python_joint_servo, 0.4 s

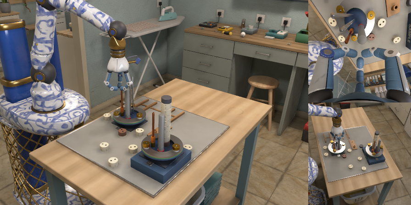R joints -38 7 -22 108 3 66 69, 421 117 1024, -1 0 -100, 59 -81 -1, 12, tips 0 -14 132, 12 6 132, -11 8 132. Torso joints 487. Base. Camera 1228 -717 1538, -53 72 -45, 80 60 1
arm.servo_j([-0.667, 0.121, -0.386, 1.889, 0.053, 1.155, 1.198])
arm.gripper.move(0.012)
arm.move_thumb(0.000, -0.014, 0.132)
arm.move_index(0.012, 0.006, 0.132)
arm.move_middle(-0.011, 0.008, 0.132)
torso.move(0.487)
base.move(0.000, 0.000, 0.000)

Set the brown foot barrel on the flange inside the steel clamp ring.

arm.servo_j([-0.601, 0.249, -0.478, 1.863, 0.125, 1.075, 1.610])
arm.gripper.move(0.013)
arm.move_thumb(0.000, -0.015, 0.132)
arm.move_index(0.013, 0.006, 0.132)
arm.move_middle(-0.013, 0.007, 0.133)
